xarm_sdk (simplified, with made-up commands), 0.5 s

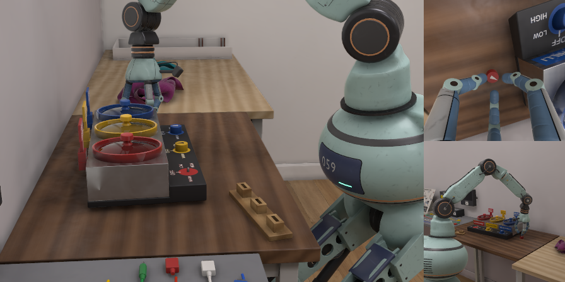R 350 -389 47, 5 14 -99, 91 41 11, 32, tips 0 -24 147, 21 12 147, -21 12 147. Base. Camera 833 955 456, -43 -85 -32, -89 45 0
arm.set_servo_cartesian([349.6, -388.6, 46.5, 173.8, -5.9, 115.1])
arm.set_gripper_position(191)
arm.move_thumb(0.0, -23.7, 146.6)
arm.move_index(21.0, 12.2, 146.6)
arm.move_middle(-20.8, 11.8, 146.7)
base.move(0.0, 0.0, 0.0)

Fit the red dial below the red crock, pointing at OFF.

arm.set_servo_cartesian([349.7, -389.1, 40.9, 174.3, -5.7, 115.0])
arm.set_gripper_position(190)
arm.move_index(20.9, 12.4, 146.9)
arm.move_middle(-20.5, 11.6, 146.6)
base.move(-0.1, 0.0, 0.0)
